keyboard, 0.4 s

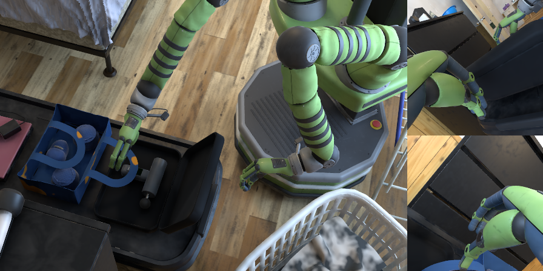R -199 1440 804, -35 78 -52, -21 -61 -77, 48, tips 15 9 146, 23 72 144, 6 73 144. L 196 1401 710, -51 84 -20, 85 53 5, 0, tips 15 -34 146, 23 -45 144, 6 -45 144. Camera 2019, 4 84 53, 100 -5 0

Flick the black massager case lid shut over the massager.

R> a20 f47 s11 j1 L> thumb 0 3 0 index 0 0 -1 middle 0 1 0
